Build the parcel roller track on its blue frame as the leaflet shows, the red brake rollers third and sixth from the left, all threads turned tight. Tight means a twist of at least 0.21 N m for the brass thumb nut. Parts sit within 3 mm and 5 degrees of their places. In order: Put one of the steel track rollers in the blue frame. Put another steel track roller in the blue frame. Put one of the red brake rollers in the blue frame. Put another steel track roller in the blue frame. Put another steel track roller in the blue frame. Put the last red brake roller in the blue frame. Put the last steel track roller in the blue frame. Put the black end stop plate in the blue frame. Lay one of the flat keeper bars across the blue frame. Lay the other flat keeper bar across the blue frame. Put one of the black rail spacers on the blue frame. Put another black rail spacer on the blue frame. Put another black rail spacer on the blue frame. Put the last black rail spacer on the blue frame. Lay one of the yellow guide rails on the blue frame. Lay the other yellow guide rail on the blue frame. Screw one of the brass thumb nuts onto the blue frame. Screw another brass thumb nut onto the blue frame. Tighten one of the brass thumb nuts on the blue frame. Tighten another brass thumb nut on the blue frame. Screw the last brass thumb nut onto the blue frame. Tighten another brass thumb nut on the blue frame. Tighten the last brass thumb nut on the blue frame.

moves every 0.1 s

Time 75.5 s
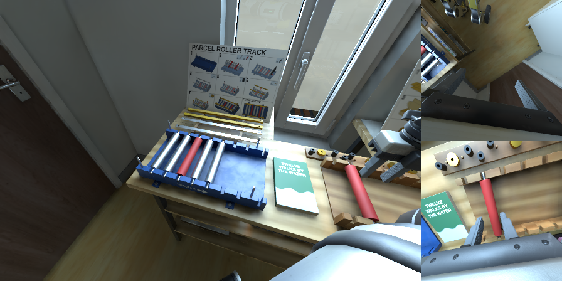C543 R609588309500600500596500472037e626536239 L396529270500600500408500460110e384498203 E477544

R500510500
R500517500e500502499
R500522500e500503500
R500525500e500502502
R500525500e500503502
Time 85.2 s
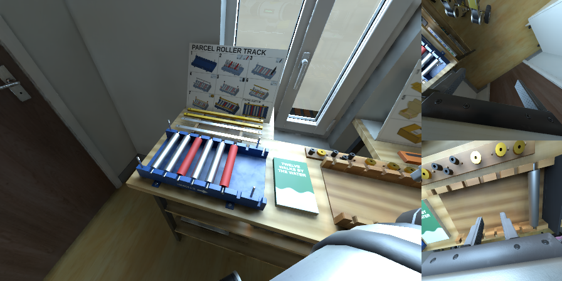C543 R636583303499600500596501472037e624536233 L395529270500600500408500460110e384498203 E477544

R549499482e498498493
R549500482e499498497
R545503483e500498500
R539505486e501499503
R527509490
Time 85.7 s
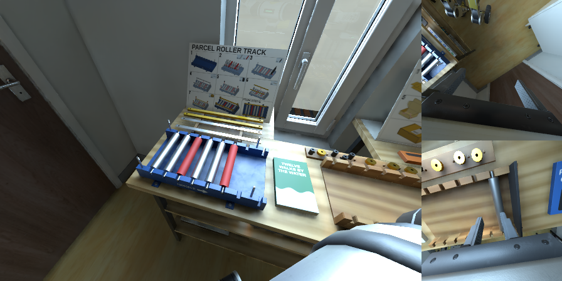C543 R661584294499600500596501471037e624536232 L395529270500600500408500460110e384498203 E477544

R517511495
R509509498
R503505500
R500502500
R500501500
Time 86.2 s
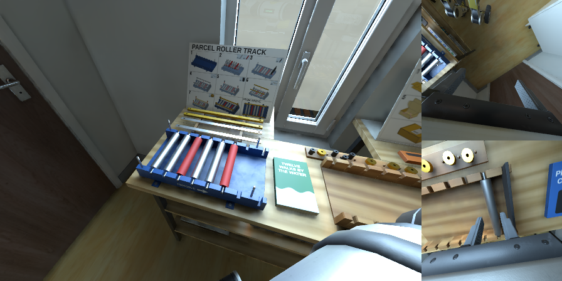C543 R664587293500600500596500472037e624536233 L396529270500600500408500460110e384498203 E477544

hold
hold
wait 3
R500505500
R500510500
R500516500
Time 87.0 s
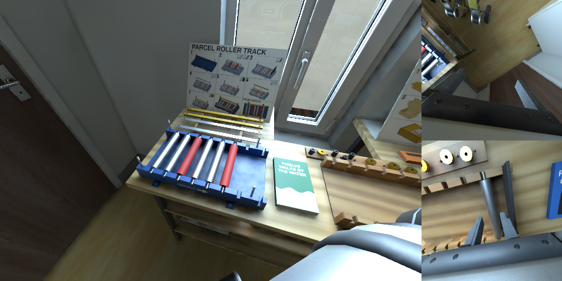C543 R664590293500600500596500472037e624537233 L396529270500600500408500460110e384498203 E477544

R500522500
R500525500e499511501
R500524500
R500521500
R500517500
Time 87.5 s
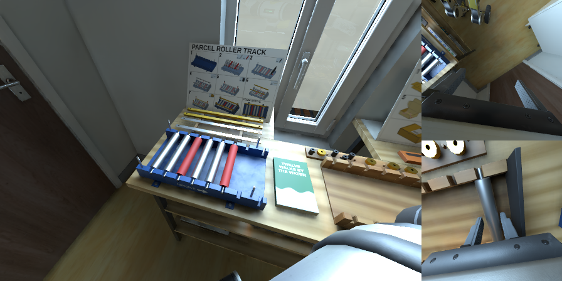C543 R664603293500600500596500472037e624541233 L396529270500600500408500460110e384498203 E477544

R500511500
R500506500
hold
hold
R501500500500500500463
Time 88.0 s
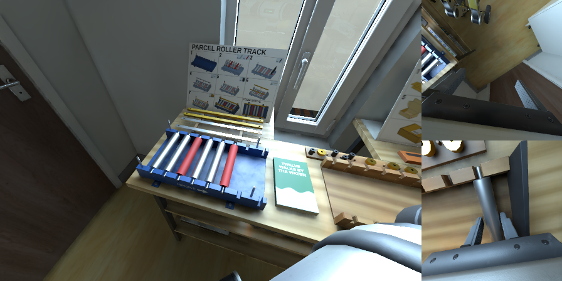C543 R664605293500600500596500472037e624542234 L396529270500600500408500460110e384498203 E477544

hold
hold
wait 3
R500496500
R499490500
R498479500
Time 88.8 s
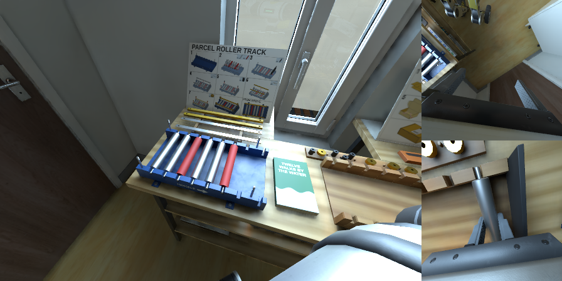C543 R664603293500600500596500472027e624541233 L396529270500600500408500460110e384498203 E477544

R497469501e500493497
R494462502
R489461504
R479468508
R469479511e499498497
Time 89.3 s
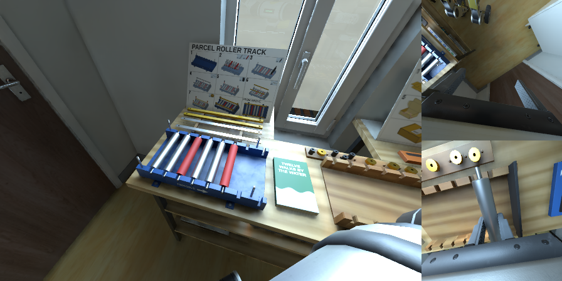C543 R658585295500600500596500472027e624535232 L396529270500600500408500460110e384498203 E477544

R460490515
R455497518
R452500518
R452500518e502503506
R452500518e503505510
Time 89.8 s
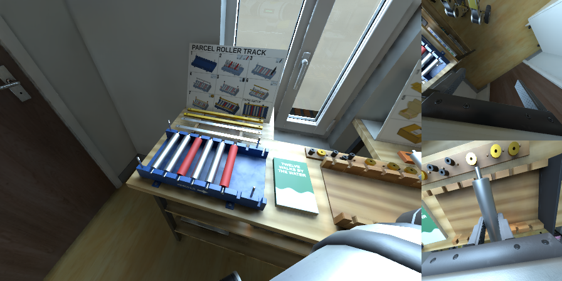C543 R634583304501600500596499472027e624536233 L396530270500600500408500460110e384498203 E477544

R452500518
R451500519
R452500518
R452499518e505500528
R452499518e504501533
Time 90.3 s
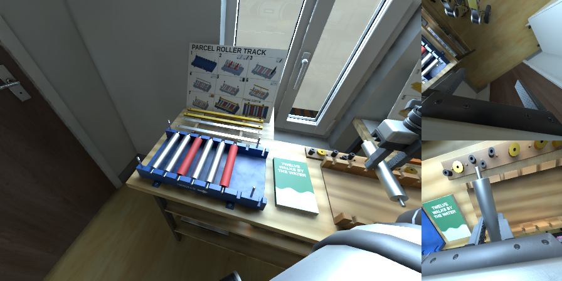C543 R607583314500600500596500472027e627536245 L396529270500600500408500460110e384498203 E477544

R452500518
R452500518
R452499518
R452499518
R452500515
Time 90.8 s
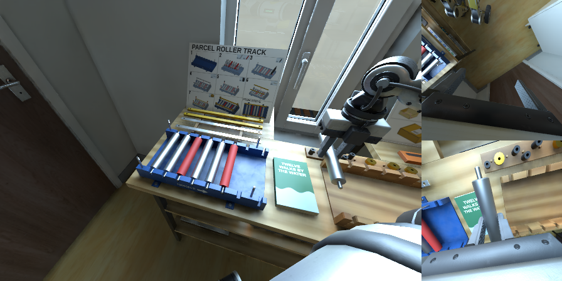C543 R580582323500600500596500472027e626533268 L396529270500600500408500460110e384498203 E477544

R451500512
R450499508
R450499505
R449499503
R449500502
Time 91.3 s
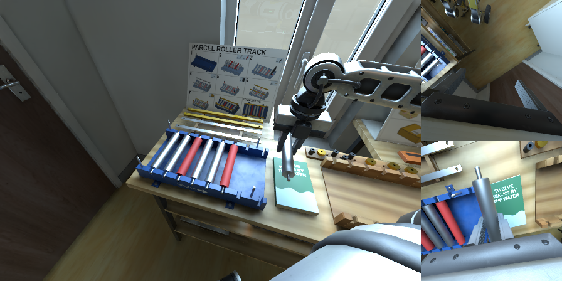C543 R553582327500600500596500472027e616530293 L396529270500600500408500460110e384498203 E477544

R451500502500499500500e469493541
R454502502e469492537
R463506502e473494528
R475511501e482501518
R486513501e489505510
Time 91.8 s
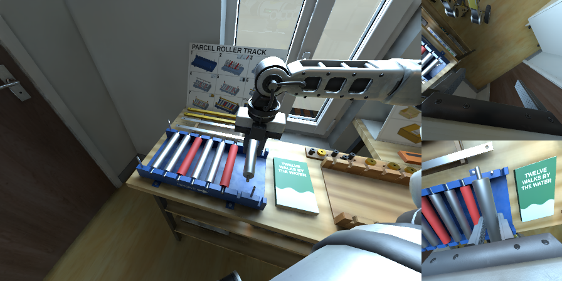C543 R531585328500600500596499472027e601527311 L396529270500600500408500460110e384498203 E477544

R493514501e495505505
R497511501e498503502
R499506501
R500502500
hold
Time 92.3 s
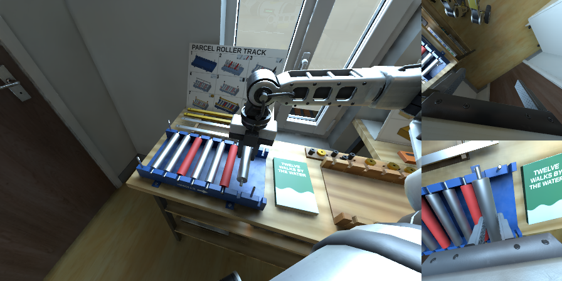C543 R529591328500600500596500472027e599529313 L396529270500600500408500460110e384498203 E477544

R500500500
hold
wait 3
R500504500
R500509500
R500516499
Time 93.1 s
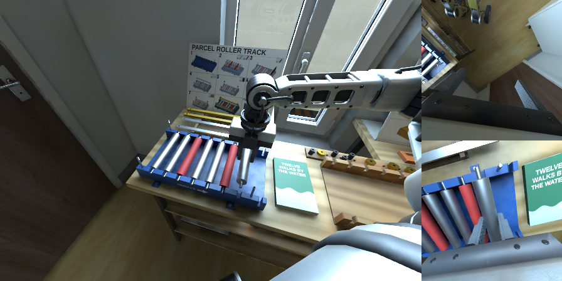C543 R529594328500600500596500472027e599530313 L396529270500600500408500460110e384498203 E477544

R500521499
R500522500
R500520500
R500515500
R500510500
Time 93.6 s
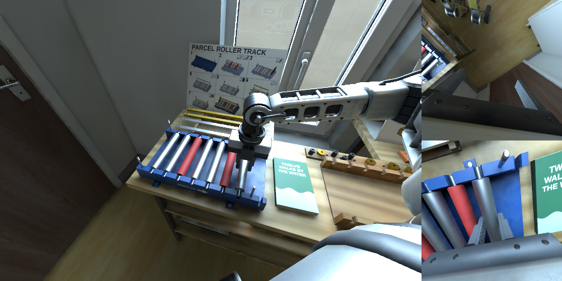C543 R529604328500600500596500473027e598534313 L396529270500600500408500460110e384498203 E477544

R500507500
R500504500
hold
R500500500500500500510
hold
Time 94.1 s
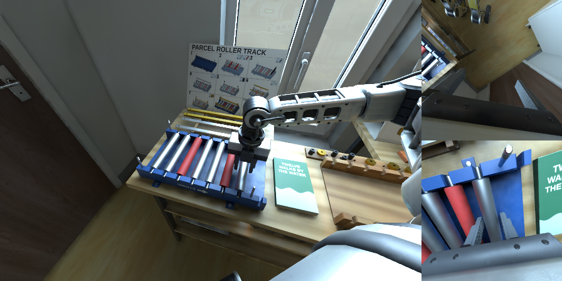C543 R529606328500600500596500472037e597534314 L396529270500600500408500460110e384498203 E477544

hold
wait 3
R500496500
R500490500
R501480499
R502470499e506488497
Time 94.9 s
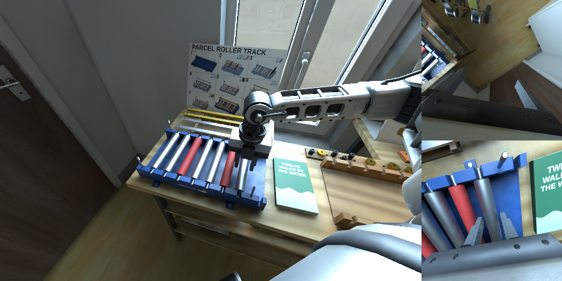C543 R529601328500600500596500472037e598533313 L396529270500600500408500460110e384498203 E477544

R505462499e508484493
R509459499500500500500
R519466498
R531476498
R542488499
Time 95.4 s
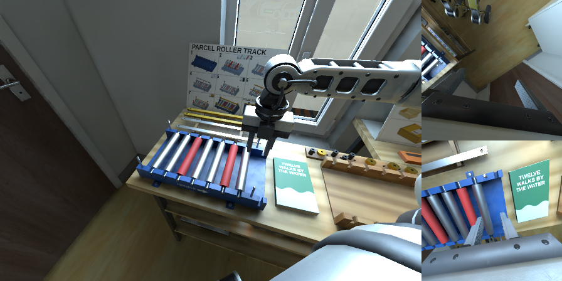C543 R538582327500600500596500472037e607527305 L396529270500600500408500460110e384498203 E477544

R549496499
R552500499
R552500498
R552500496
R552501494
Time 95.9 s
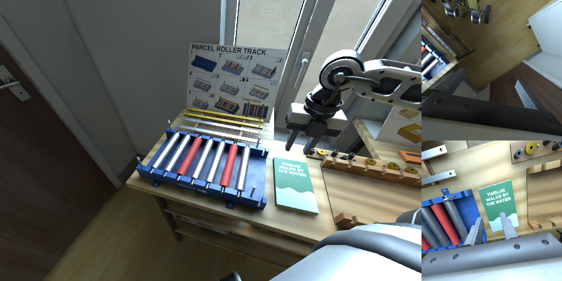C543 R565581326500600500596500472037e622531281 L396529270500600500408500460110e384498203 E477544

R551501490e514509452
R550500486500501500497e509511454
R549500483
R549500482
R549500482
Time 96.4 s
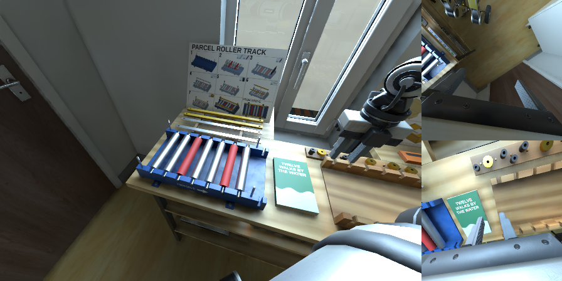C543 R593581319499600500596501472034e627535255 L396529270500600500408500460110e384498203 E477544

R549500482e498505462
R549500482e496506468
R549500482500500499497e495501473
R549500482e495496474
R549500482
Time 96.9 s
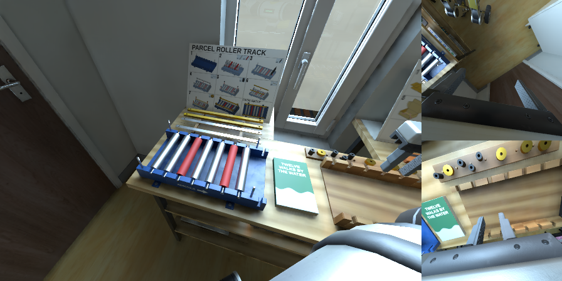C543 R621582309500600500596500472031e625537238 L396530270500600500408500460110e384498203 E477544

R549500482
R549500482
R549500482e498500493
R549500482500500500496e499502497
R549500483
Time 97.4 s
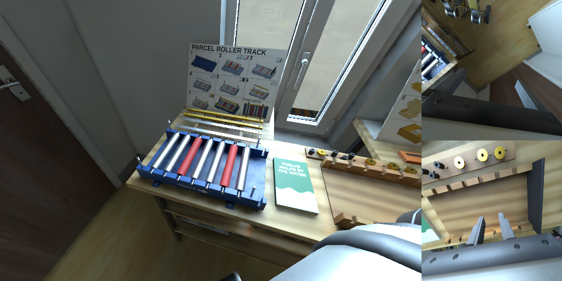C543 R648581299499600500596501472027e624536232 L396529270500600500408500460110e384498203 E477544

R548500483
R546501483
R543503485
R534506489e502501510
R523508493e502504509
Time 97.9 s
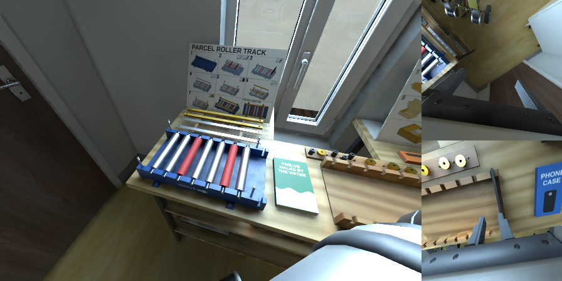C543 R672583291499600500596501472027e625534236 L396529270500600500408500460110e384498203 E477544

R512507497
R505504499
R501502500
R500501501
R500501501
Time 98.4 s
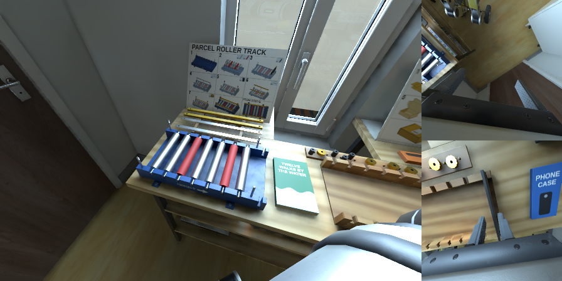C543 R675585290500600500596500472027e626534238 L396529270500600500408500460110e384498203 E477544

hold
hold
R500500500
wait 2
R500504500
R500510500
R500517500
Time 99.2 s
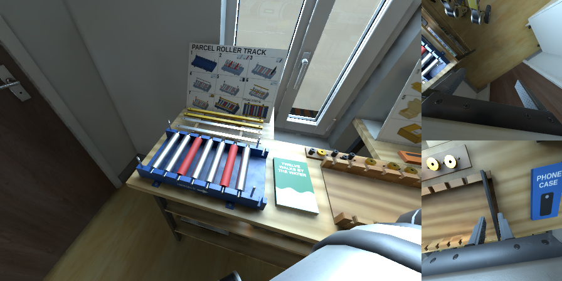C543 R675587290500600500596500472027e626535238 L396529270500600500408500460110e384498203 E477544

R500521499
R500522499
R500519500
R500512500
R500506500
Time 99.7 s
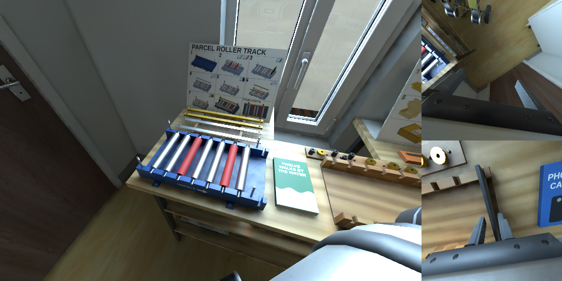C543 R675597290500600500596500472027e625538238 L396529270500600500408500460110e384498203 E477544

R500503500
hold
hold
R500500500500500500473
hold
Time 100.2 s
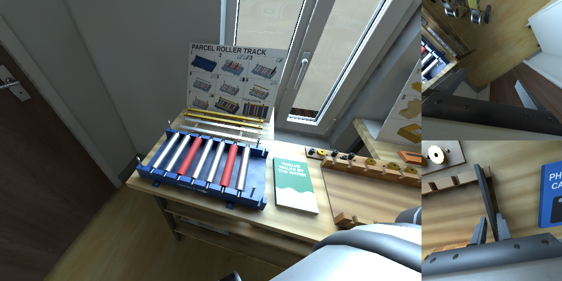C543 R675598290500600500596500472007e625539238 L396529270500600500408500460110e384498203 E477544

hold
hold
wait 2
R500495500
R500489500
R500481500e500495499
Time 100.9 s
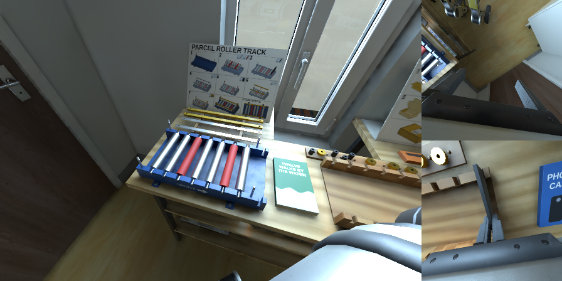C543 R675596290500600500596500472005e625538238 L396529270500600500408500460110e384498203 E477544

R499472501e500493499
R497464501e500488498
R493460502e501486499
R485463505
R475471509
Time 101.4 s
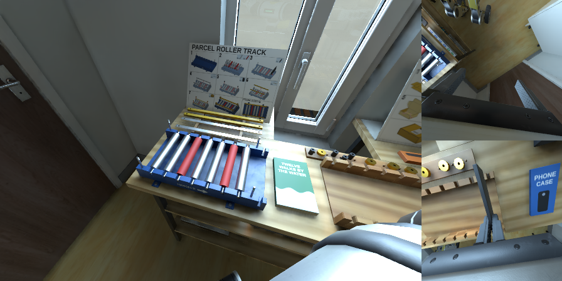C543 R672577291500600500596500472005e625532236 L396529270500600500408500460110e384498203 E477544

R464482513e498492489
R455493516500500500500e497490490
R451499518e498494493
R449500519e499500497
R449500519e501503503
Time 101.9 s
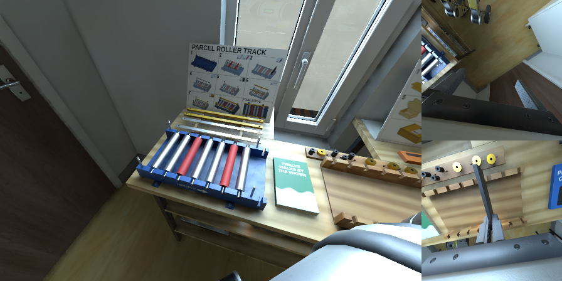C543 R648572299501600500596499472005e624529232 L396529270500600500408500460110e384498203 E477544

R449500519
R449500520
R449500520
R448500519
R449500519e505501525
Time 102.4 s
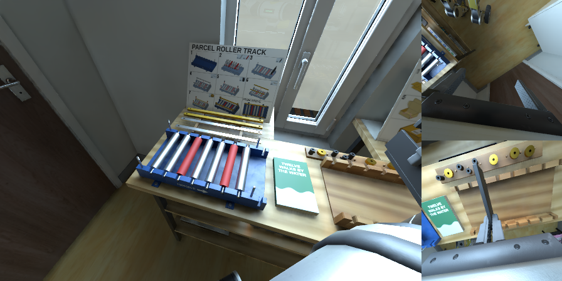C543 R619572309500600500596500471005e626528238 L396529270500600500408500460110e384498203 E477544

R450500519e505502530
R449500519e504501534
R449500519e503501538
R449500519
R449500519
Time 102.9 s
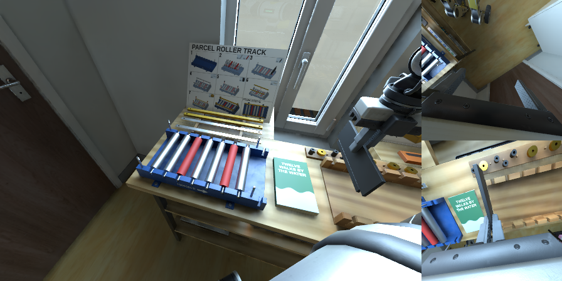C543 R591573319500600500596500472005e627529258 L396529270500600500408500460110e384498203 E477544

R449500517
R449500514
R449499509500499500500
R448499503
R448500498
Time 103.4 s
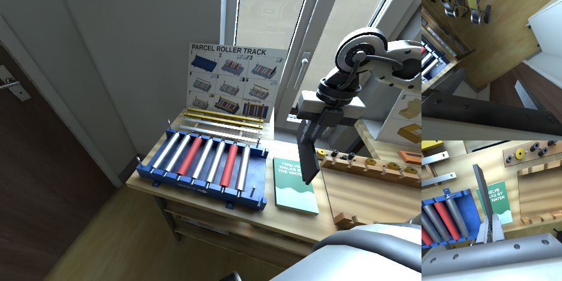C543 R563572325501600500596499472005e621529285 L396529270500600500408500460110e384498203 E477544

R452502496500500501500
R459506496
R472511497
R484516499
R492518500
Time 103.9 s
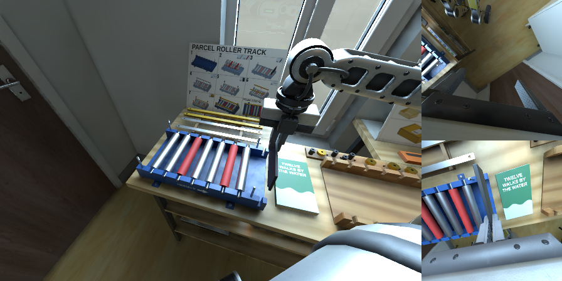C543 R544577323500600500596500472005e612531300 L396529270500600500408500460110e384498203 E477544

R496517501
R498512501
R500506500
R500502500
hold
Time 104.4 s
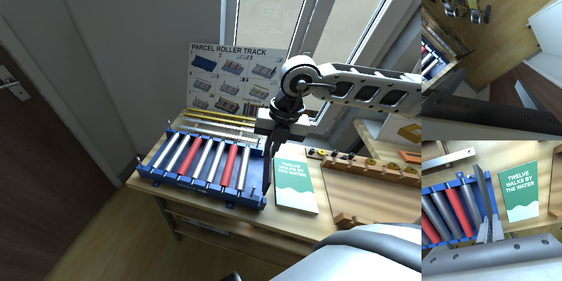C543 R543583324500600500596500472005e611533301 L396529270500600500408500460110e384498203 E477544

hold
R500500500
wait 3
R500503500
R500507500
R500512500
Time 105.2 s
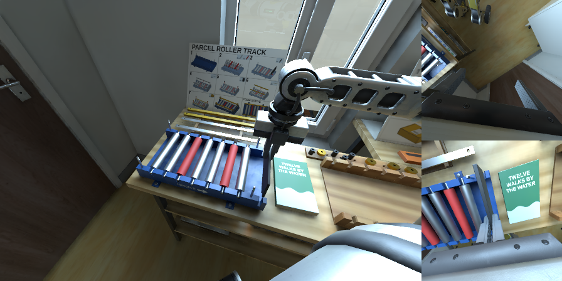C543 R543585324500600500596500472005e611533301 L396529270500600500408500460110e384498203 E477544

R500515501
R500515500
R500515500
R500514500e501499500
R500514500
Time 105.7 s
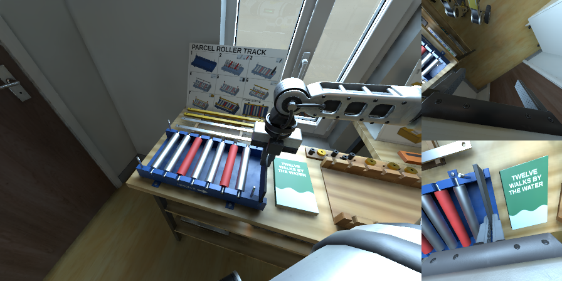C543 R543594324500600500596500472005e611534301 L396529270500600500408500460110e384498203 E477544

R500512500
R500510500
R500506500
R500504500
hold
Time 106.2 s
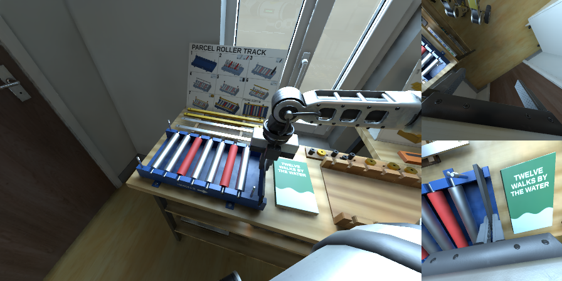C543 R543598324500600500596500472005e611535301 L396529270500600500408500460110e384498203 E477544

R500500500500500500520
R500500500
hold
hold
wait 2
R500496500
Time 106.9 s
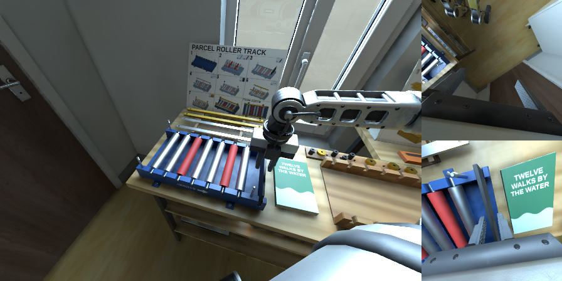C543 R543598324500600500596500472025e611535301 L396529270500600500408500460110e384498203 E477544

R500490500
R500481502
R499474504500499500500
R498471509500495500500
R496474514500489500503
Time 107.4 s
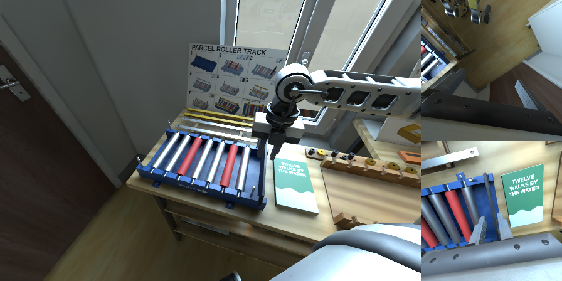C543 R542586327500600500597500478025e610533301 L396529270500600500408500460110e384498203 E477544

R495484520500482500500
R495493523500476500500
R495498524500472500500
R494500525500470500500
R494501525500470500500
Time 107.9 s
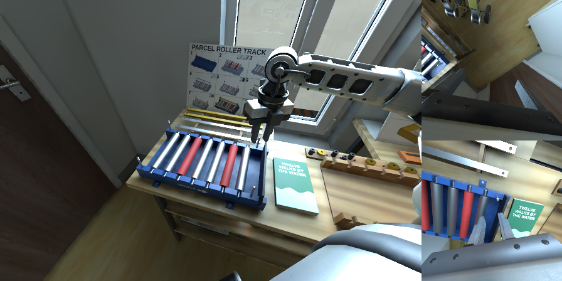C543 R539583340500600499596500527028e604534308 L396529270500600500408500460110e384498203 E477544

R495500525500470500503e489497511
R495500525501470500500
R494500525501471500500
R494500525500471500500
R495500525500470500500
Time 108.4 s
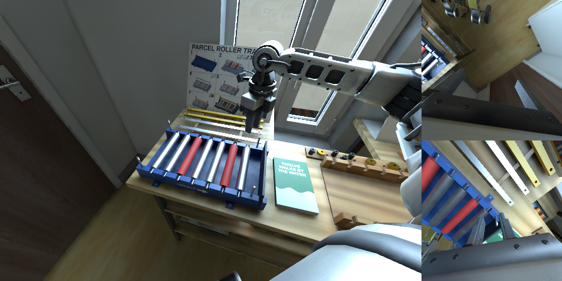C543 R536582353500600499567501574031e597533314 L396529270500600500408500460110e384498203 E477544

R495500524501470500500
R495501523501472501500
R495504520500477501503
R496509516500482500500
R498515511501489500500
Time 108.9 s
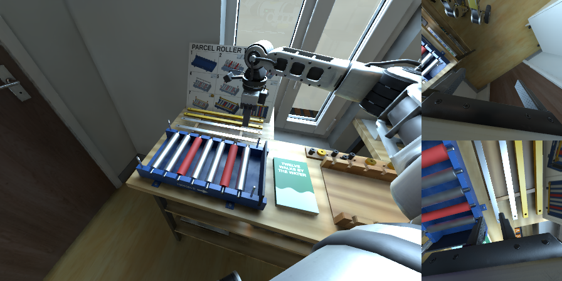C543 R533585364500600499530501596031e589534319 L396529270500600500408500460110e384498203 E477544

R499518507501496500500
R500519504
R499517503
R499511502
R500506501
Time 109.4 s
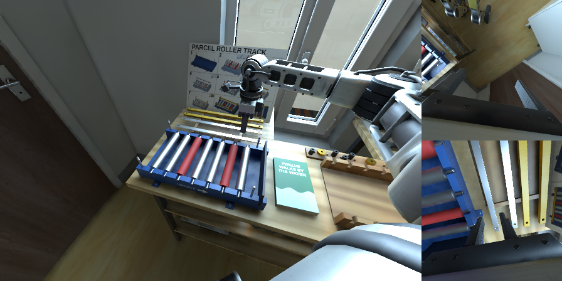C543 R533594366500600500528500596034e588537319 L396529270500600500408500460110e384498203 E477544

hold
R500501500
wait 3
R500500500
hold
hold
R495501502500500500497
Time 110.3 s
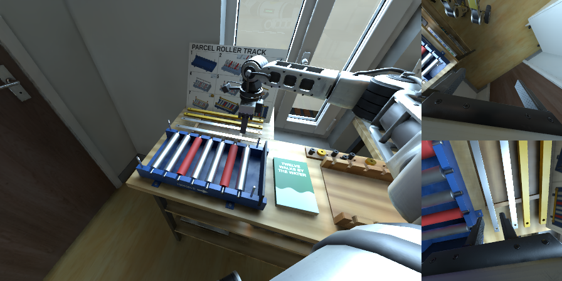C543 R532594366500600500528500596034e588538319 L396529270500600500408500460110e384498203 E477544

R487503504500500500493
R477506506
R469509509500499500496
R466511510
R468512509
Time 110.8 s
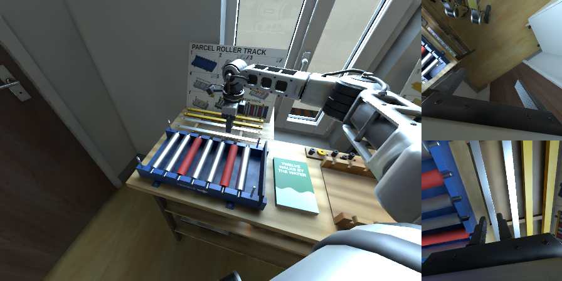C543 R518598370500600500527500596023e576540324 L396529270500600500408500460110e384498203 E477544

R477515507
R486517504
R494517502
R498513501
R500508500
